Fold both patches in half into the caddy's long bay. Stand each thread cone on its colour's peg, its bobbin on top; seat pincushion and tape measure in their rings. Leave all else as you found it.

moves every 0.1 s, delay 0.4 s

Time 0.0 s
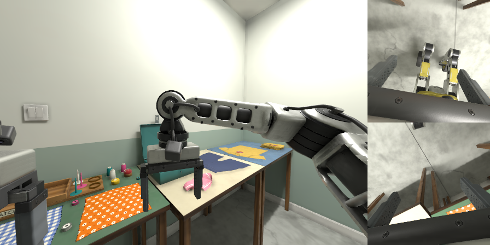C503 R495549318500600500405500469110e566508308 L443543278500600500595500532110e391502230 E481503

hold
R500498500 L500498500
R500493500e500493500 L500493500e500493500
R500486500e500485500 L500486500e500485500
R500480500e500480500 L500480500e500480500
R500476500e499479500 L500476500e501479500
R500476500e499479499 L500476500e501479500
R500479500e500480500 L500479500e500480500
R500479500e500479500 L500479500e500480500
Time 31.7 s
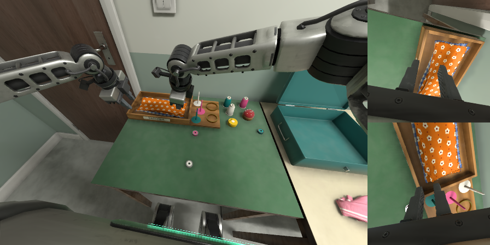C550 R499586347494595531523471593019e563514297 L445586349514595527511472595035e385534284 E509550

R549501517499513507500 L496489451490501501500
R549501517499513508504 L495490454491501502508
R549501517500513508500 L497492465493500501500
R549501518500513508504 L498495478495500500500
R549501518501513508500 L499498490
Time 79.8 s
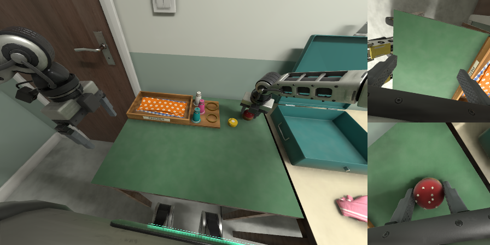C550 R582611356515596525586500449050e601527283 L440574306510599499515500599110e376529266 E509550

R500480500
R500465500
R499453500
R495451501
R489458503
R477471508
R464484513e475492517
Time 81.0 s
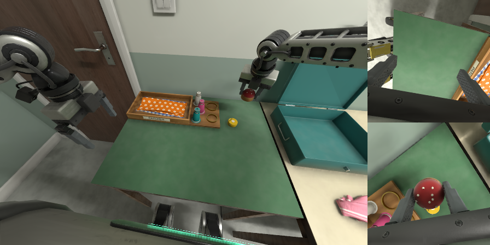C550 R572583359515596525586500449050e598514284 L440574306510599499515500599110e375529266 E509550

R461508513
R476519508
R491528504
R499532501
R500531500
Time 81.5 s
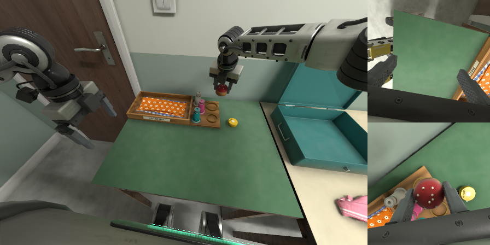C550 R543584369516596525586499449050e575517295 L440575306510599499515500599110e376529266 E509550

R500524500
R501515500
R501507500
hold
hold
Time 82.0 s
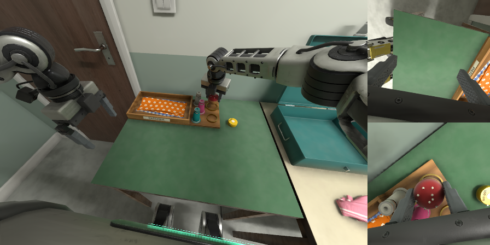C550 R539599371515596525586500449050e567526298 L440574306510599499515500599110e376529266 E509550

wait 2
R500502500
R500506500
R500509500
R500509500
R500509499
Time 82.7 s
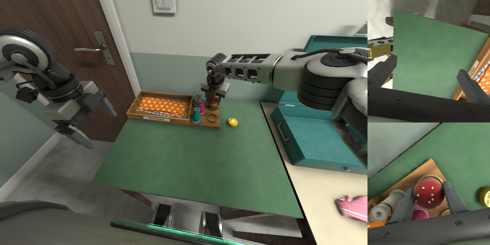C550 R539602371515596525586500449050e567529298 L440575306510599499515500599110e376529266 E509550

R500508499
R500505500
hold
hold
hold
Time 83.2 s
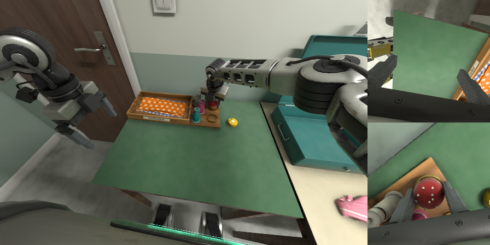C550 R539607371515596525586500449050e566531298 L440575306510599499515500599110e376529266 E509550

R500500500500500500513
hold
hold
R500499500
R500492500
R500483500
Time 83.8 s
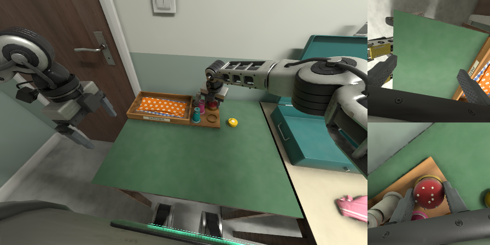C550 R539607371515596525586500449063e566532298 L440575306510599499515500599110e376529266 E509550

R500470500
R501461500
R502459497
R506465492
R515484481
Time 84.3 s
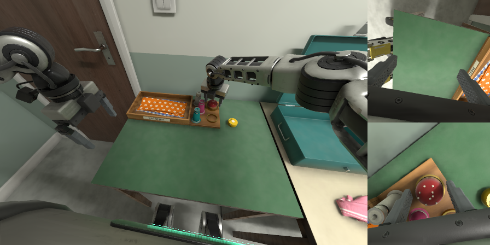C550 R539602371515596525586500449063e566530298 L440575306510599499515500599110e376529266 E509550

R524504471e538485487
R530516465
R531518463500500500497
R529520462500500500497
R527521466
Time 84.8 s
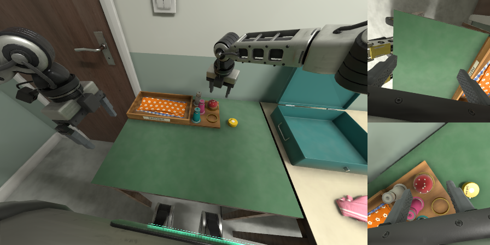C550 R544587365515595525586500449063e575518295 L440575306510599499515500599110e376529266 E509550

R517523478
R507524490
R501516497499500500500
R500505500
hold
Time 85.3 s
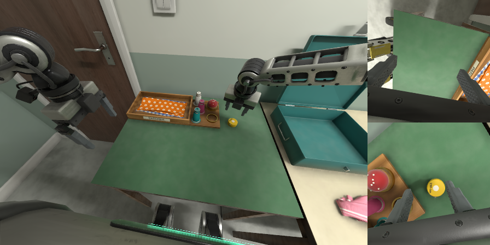C550 R558596347515595526586500449060e596516285 L440574306510599499515500599110e376529266 E509550

R500500500
R500502500
R500510500
R499517500
R499518500
R500515500
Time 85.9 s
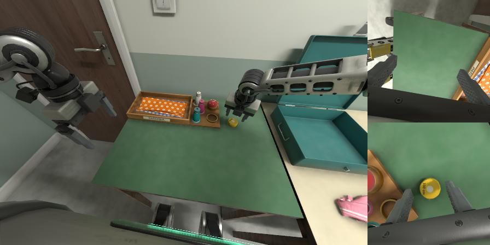C550 R560603344515595526586500449060e598519285 L440574306510599499515500599110e376529266 E509550

R501509500
hold
hold
R500499500500500500477
hold
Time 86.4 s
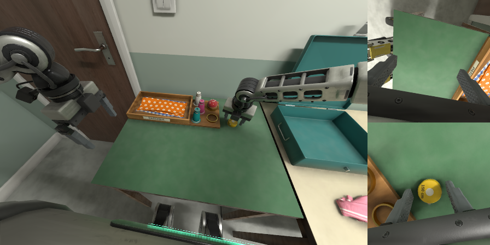C550 R560609344515595525586500449060e597523286 L440575306510599499515500599110e376529266 E509550

hold
hold
hold
hold
R500493500
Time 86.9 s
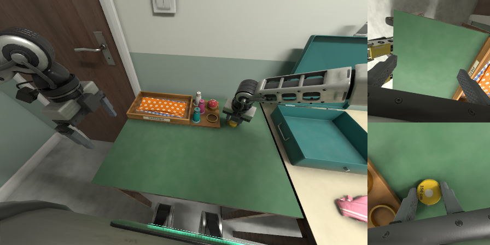C550 R560611344515596525586500449041e597523286 L440575306510599499515500599110e376529266 E509550

R500483500
R500469500e504481495
R499459500e503475494
R497455501500501500500
R494458501500502500500
R484467503499505500500
R473478506499509500500
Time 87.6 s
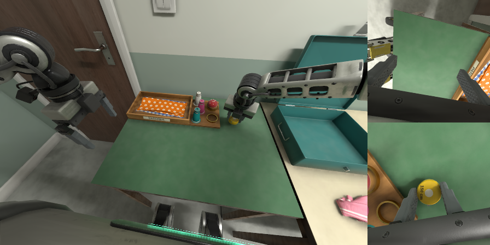C550 R560604344515595526586500449041e598519285 L440575306510599499515500599110e376529266 E509550

R462489509500512500500
R458498510501513500500
R463506508500511500500
R473514505500509500500
R485522503
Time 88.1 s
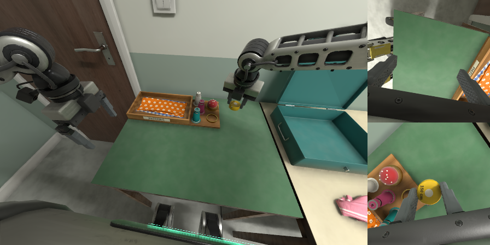C550 R555585346516596524583500444041e593510286 L440575306510599499515500599110e375529266 E509550

R495528501
R500530501500500500500
R501529500
R500521500
R500513500e497504501
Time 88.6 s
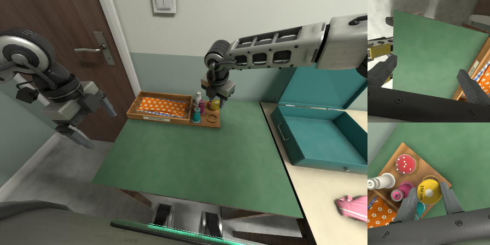C550 R536589350521596520570500428041e577514294 L440575306510599499515500599110e376529266 E509550

R500506500
hold
hold
R501503500
R501506500
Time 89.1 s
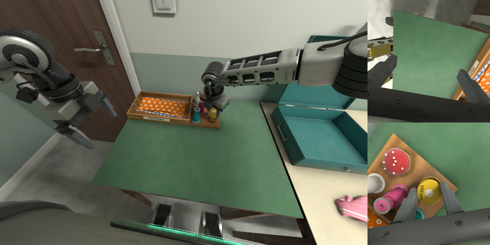C550 R536602350521596520570500428041e575520296 L440575306510599499515500599110e376529266 E509550

R500508500
R499509499
R500510499
R500508500
R500504501
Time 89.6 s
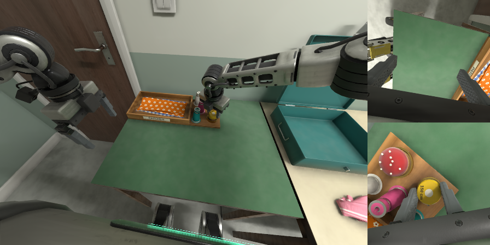C550 R537603350521595520570500428041e575521296 L440574306510599499515500599110e376529266 E509550

R500502500
hold
hold
R500500500500500500514
hold
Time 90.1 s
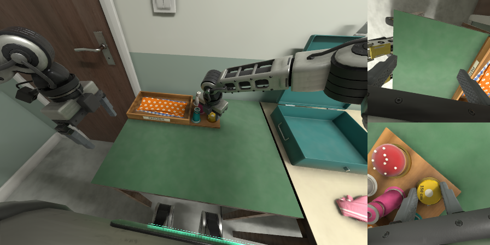C550 R536607350521595520570500428041e574523296 L440574306510599499515500599110e376529266 E509550

hold
R500499500
R500492500
R500483500
R500470500
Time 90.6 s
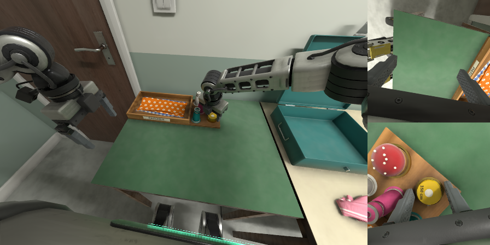C550 R536607350521595521570500428055e574523296 L440574306510599499515500599110e376529266 E509550

R500459499500500500503
R503455497
R507459492500500500514
R515469479
R524479467499500500512
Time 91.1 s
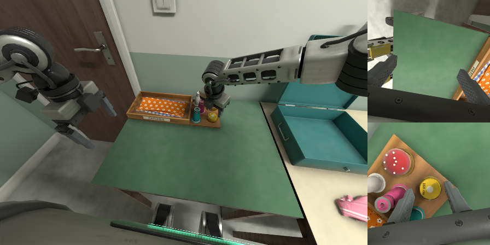C550 R536600350521595521570500428055e575519295 L440574306510599499515500599110e376529266 E509550

R530483461e536480476
R531485460500500500513
R530486459
R530486459499501500511
R530486459
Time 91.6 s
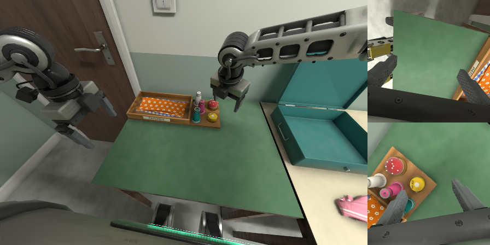C550 R543581341521595521570500428081e587507288 L440574306510599499515500599110e376529266 E509550

R529487461499500500505
R522490470
R514494481
R507498491
hold
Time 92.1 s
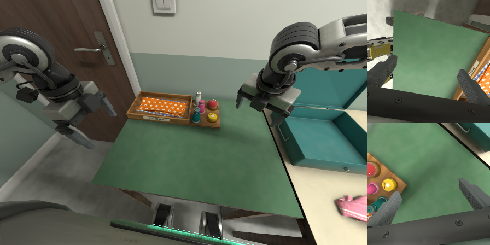C550 R560572316521595521570501428110e607500271 L440575306510599499515500599110e376529266 E509550

hold
hold
hold
hold
hold
